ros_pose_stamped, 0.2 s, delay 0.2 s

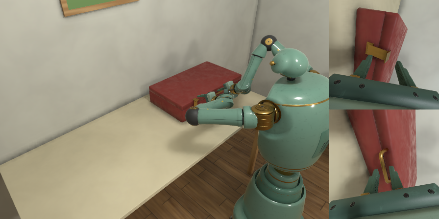R 556 -67 133, 83 -1 -55, 55 0 83, 26. L 557 131 152, 91 0 -41, 41 -1 91, 58. Base. Camera -330 1157 1037, 63 -52 -57, -65 -76 -4
right_pose: {position: {x: 0.5558, y: -0.0666, z: 0.1334}, orientation: {x: 0.623, y: 0.622, z: 0.332, w: 0.338}}
right_gripper: {position: 0.0258}
left_pose: {position: {x: 0.5566, y: 0.1308, z: 0.1519}, orientation: {x: 0.596, y: 0.591, z: 0.384, w: 0.384}}
left_gripper: {position: 0.0585}
base: {forward: 0.0000, left: 0.0000, turn_left: 0.000}

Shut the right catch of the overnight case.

right_pose: {position: {x: 0.5325, y: -0.0769, z: 0.1518}, orientation: {x: 0.635, y: 0.634, z: 0.311, w: 0.314}}
right_gripper: {position: 0.0288}
left_pose: {position: {x: 0.5337, y: 0.1150, z: 0.1512}, orientation: {x: 0.605, y: 0.581, z: 0.368, w: 0.401}}
base: {forward: -0.0001, left: -0.0001, turn_left: 0.000}
